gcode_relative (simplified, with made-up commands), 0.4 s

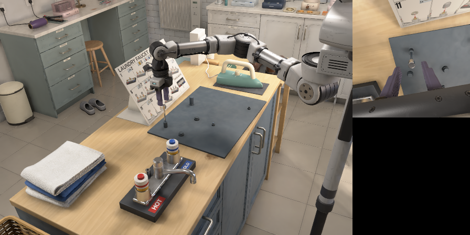R 823 115 149, -1 0 -100, 6 -100 0, 42. Base. Camera 106 1108 838, 46 -70 -54, -85 -52 -5

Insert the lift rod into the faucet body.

G91 G1 X0.8 Y-1.0 Z-6.7
